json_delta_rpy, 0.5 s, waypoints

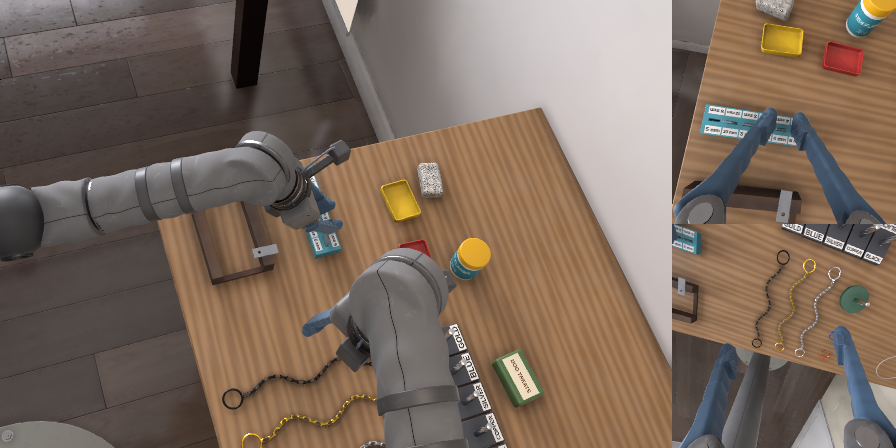R 497 -272 236, 0 0 -100, 0 -100 0, 124. L 699 -67 64, 47 -25 -85, -46 -89 1, 20. Camera 177 -327 1211, 41 19 -89, 69 -71 16

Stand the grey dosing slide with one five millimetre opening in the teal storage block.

{"left": {"position": {"x": -13.8, "y": 1.0, "z": 27.9}, "rotation": {"roll": 10.6, "pitch": -6.9, "yaw": -19.2}, "grip": 0.19}}
